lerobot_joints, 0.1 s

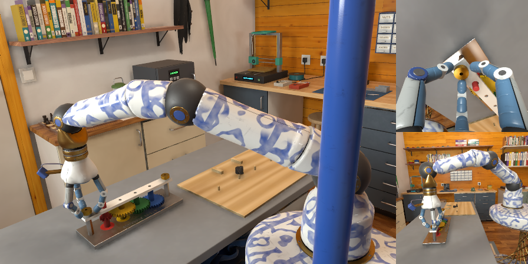R joints -56 58 -23 51 21 74 88, 474 450 95, 0 1 -100, 63 -78 -1, 34, tips 0 -25 146, 22 12 146, -22 13 146. Torso joints 506. Base. Camera -392 524 573, 85 -41 -33, -46 -89 -7
{"j1.pos": -55.5, "j2.pos": 58.3, "j3.pos": -22.6, "j4.pos": 50.9, "j5.pos": 20.8, "j6.pos": 74.2, "j7.pos": 88.0, "grip.pos": 24, "thumb_x.pos": 0.0, "thumb_y.pos": -25.2, "thumb_z.pos": 146.2, "index_x.pos": 21.5, "index_y.pos": 11.9, "index_z.pos": 146.3, "middle_x.pos": -22.2, "middle_y.pos": 12.7, "middle_z.pos": 146.3, "t1.pos": 506.3, "forward.pos": 0.0, "left.pos": 0.0, "turn_left.pos": 0.0}

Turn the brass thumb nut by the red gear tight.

{"j1.pos": -53.3, "j2.pos": 57.6, "j3.pos": -17.1, "j4.pos": 50.9, "j5.pos": 16.0, "j6.pos": 73.7, "j7.pos": 62.6, "grip.pos": 25, "thumb_x.pos": 0.0, "thumb_y.pos": -25.4, "thumb_z.pos": 146.2, "index_x.pos": 22.1, "index_y.pos": 12.3, "index_z.pos": 146.3, "middle_x.pos": -22.7, "middle_y.pos": 13.1, "middle_z.pos": 146.8, "t1.pos": 506.3, "forward.pos": 0.1, "left.pos": -0.1, "turn_left.pos": 0.0}
